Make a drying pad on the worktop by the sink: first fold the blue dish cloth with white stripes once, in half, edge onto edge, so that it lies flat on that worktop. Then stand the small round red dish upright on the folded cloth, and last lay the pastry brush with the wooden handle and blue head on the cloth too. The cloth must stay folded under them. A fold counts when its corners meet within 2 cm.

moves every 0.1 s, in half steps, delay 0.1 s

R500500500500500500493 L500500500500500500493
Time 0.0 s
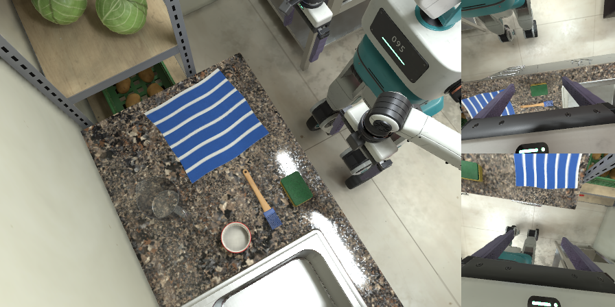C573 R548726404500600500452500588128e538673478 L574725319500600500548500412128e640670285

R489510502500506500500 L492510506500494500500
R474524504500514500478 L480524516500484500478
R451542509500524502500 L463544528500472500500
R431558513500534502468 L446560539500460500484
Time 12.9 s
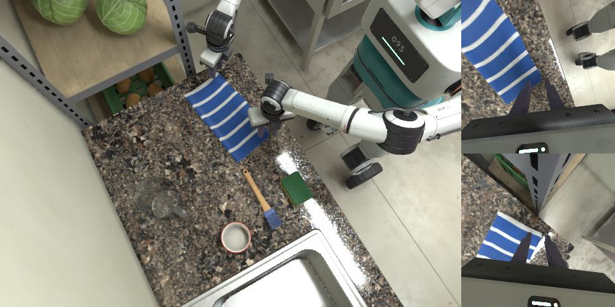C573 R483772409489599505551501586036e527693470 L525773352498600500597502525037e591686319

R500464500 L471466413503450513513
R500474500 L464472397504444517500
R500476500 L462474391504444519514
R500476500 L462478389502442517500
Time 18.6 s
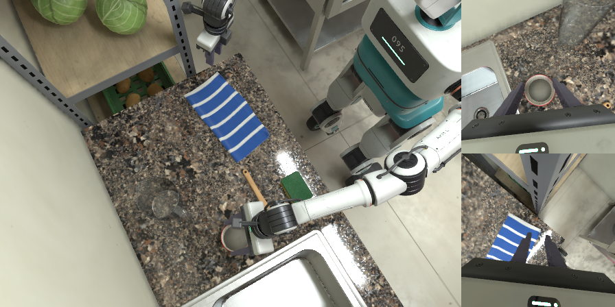C573 R483753409489599506551501586036e530685469 L496768269455589491480500598076e598703300

L500500500500500500540
L500500500500500500540
L500500500500500500540
L500500500500500500540
L500500500500500500524
hold
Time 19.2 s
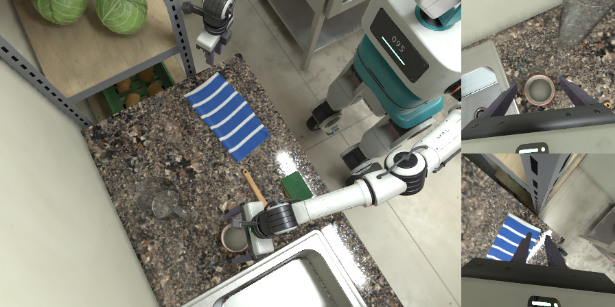C573 R483753409489599506551501586036e530685469 L496768269455589491480500598118e598703300

hold
L500504500
L500520500
L500536500
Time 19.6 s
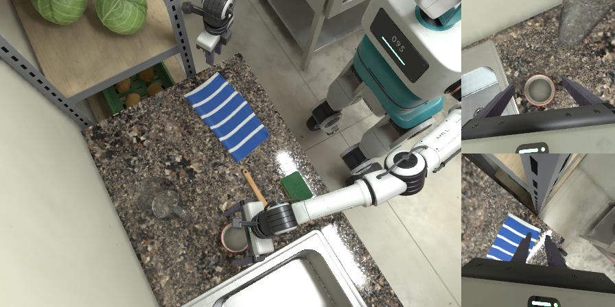C573 R483753409489599506551501586036e530685469 L496769269454589491480500598128e598703300

L498540500
L498536500
L500530502
L502524500
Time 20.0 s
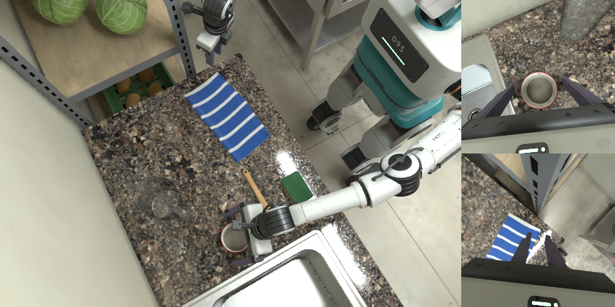C573 R483753409489599506551501586036e530685469 L496777269455589491480500598128e597707301

L500512498
L500504500
hold
L500500500500500500460
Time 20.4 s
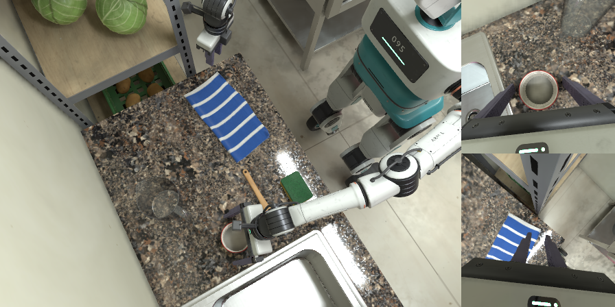C573 R483753409489599506551501586036e530685469 L496780269454589491480500598128e597709301

L500500498500500500460
L500500500500500500460
hold
L500500500500500500460
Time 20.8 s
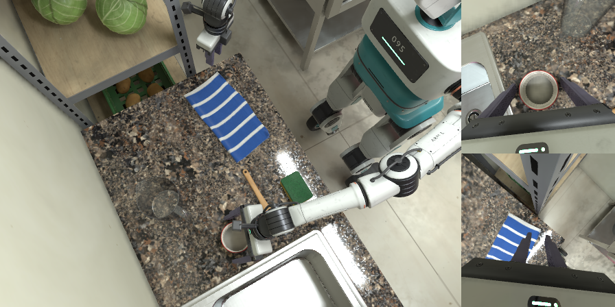C573 R483753409489599506551501586036e530685469 L496780269454589491480500598107e597709301

L500500500500500500480
hold
hold
L500496500
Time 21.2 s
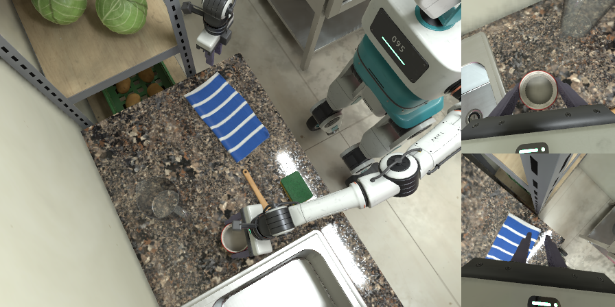C573 R483753409489599506551501586036e530685469 L496779269454589491480500598089e597709301

L500484500
L500470500
L500458500
L500454500
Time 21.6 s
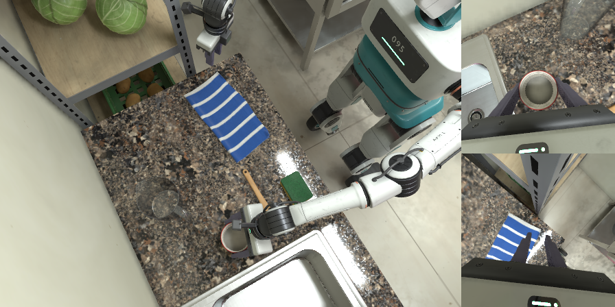C573 R483753409489599506551501586036e530685469 L496776269455589491480500598089e597707300

L500462500
L500472500
hold
L500494500
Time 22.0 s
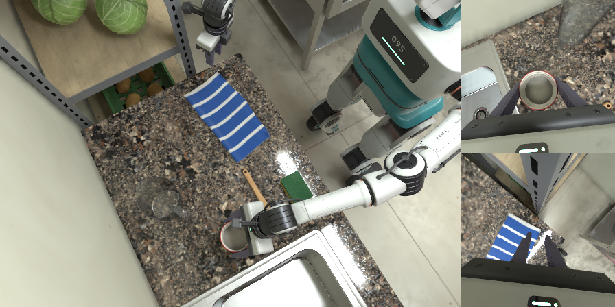C573 R483753409489599506551501586036e530685469 L496768269454589491480500598089e598703300

L500498500
hold
L501498504
L502498525
L505496550
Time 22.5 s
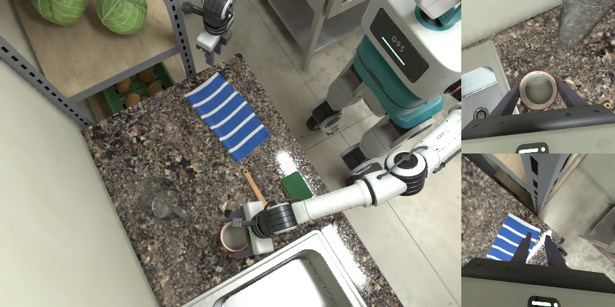C573 R483753409489599506551501586036e530685469 L496768269454589491480500598089e598703300

L506494579
L509494603
L510496615500500498500e509460506
L509494619e501466515
